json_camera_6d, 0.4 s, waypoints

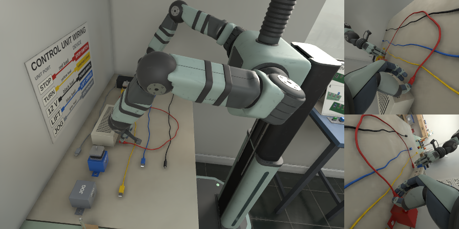R -189 -62 1056, -36 72 59, 0 63 -77, 9, tips 14 27 104, 20 48 105, 6 49 105, -9 36 47. L -201 98 850, -35 72 60, -23 56 -80, 17, tips 13 -24 104, 20 -54 105, 5 -54 105, -8 -34 53. Base. Camera 660, 11 -78 -61
{"right": {"position": [-0.189, -0.062, 1.056], "rotation": [0.933, 0.278, 0.230, 0.003, 0.633, -0.775], "gripper": 0.009, "thumb": [0.014, 0.027, 0.104], "index": [0.020, 0.048, 0.105], "middle": [0.006, 0.049, 0.105], "ring": [-0.009, 0.036, 0.047]}, "left": {"position": [-0.201, 0.098, 0.850], "rotation": [0.908, 0.418, 0.031, -0.231, 0.559, -0.796], "gripper": 0.017, "thumb": [0.013, -0.024, 0.104], "index": [0.020, -0.054, 0.105], "middle": [0.005, -0.054, 0.105], "ring": [-0.008, -0.034, 0.053]}, "base": [0.000, 0.000, 0.000]}

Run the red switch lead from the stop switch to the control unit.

{"right": {"position": [-0.176, -0.059, 1.057], "rotation": [0.660, 0.566, 0.493, 0.061, 0.615, -0.787], "gripper": 0.024, "thumb": [0.013, 0.021, 0.105], "index": [0.020, 0.057, 0.105], "middle": [0.006, 0.058, 0.105], "ring": [-0.009, 0.035, 0.051]}, "left": {"position": [-0.187, 0.100, 0.851], "rotation": [0.634, 0.691, 0.347, -0.198, 0.579, -0.791], "gripper": 0.026, "thumb": [0.012, -0.020, 0.104], "index": [0.020, -0.059, 0.105], "middle": [0.005, -0.058, 0.105], "ring": [-0.008, -0.033, 0.055]}, "base": [0.000, 0.000, 0.000]}
